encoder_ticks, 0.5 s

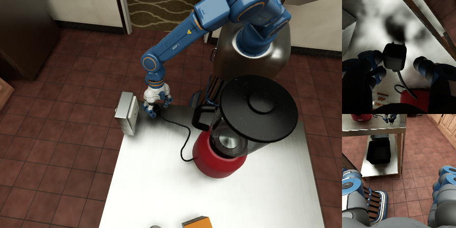R joints 13 31 4 111 49 59 -42, 444 -67 193, 0 89 -45, 100 -2 -4, 115, tips 0 -72 116, 15 70 117, -15 70 117. L joints 49 34 14 98 -62 49 58, 369 547 50, -12 31 -94, -63 -76 -17, 44, tips 0 34 116, 15 -33 117, -15 -33 117. Torso joints 316. Camera 232 902 725, 10 -45 -89, -97 -26 2
2201,2402,2094,3310,2609,2716,1574,115,0,-72,116,15,70,117,-15,70,117,2601,2429,2203,3159,1345,2602,2704,44,0,34,116,15,-33,117,-15,-33,117,316

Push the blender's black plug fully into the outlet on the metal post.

2201,2403,2094,3309,2608,2717,1575,115,0,-72,116,15,70,117,-15,70,117,2640,2420,2229,3154,1417,2535,2720,33,0,28,116,15,-25,118,-15,-29,117,316
